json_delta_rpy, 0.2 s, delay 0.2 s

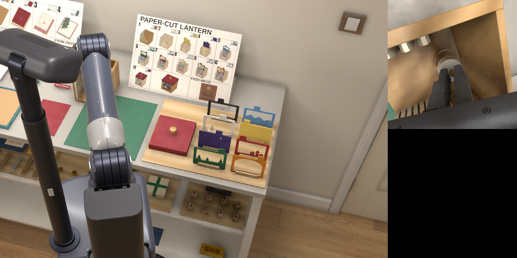R 722 8 73, 29 -11 -95, 87 -39 31, 8. Base. Camera -895 -8 1583, 64 -15 -75, -17 -98 5

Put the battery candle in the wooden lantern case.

{"arm": {"position": {"x": 2.0, "y": 0.1, "z": -9.1}, "grip": 0.07}}
